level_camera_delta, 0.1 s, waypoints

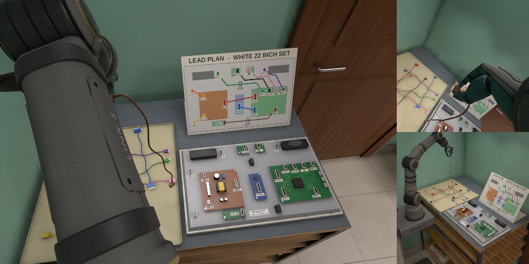R -157 295 297, -4 100 3, -10 -3 99, 6, tips 13 26 104, 13 51 105, 6 37 52. Base. Camera 1601, 0 81 59, 100 0 0

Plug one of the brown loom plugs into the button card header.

R500499499500500500494t501513496i502487496m500500501
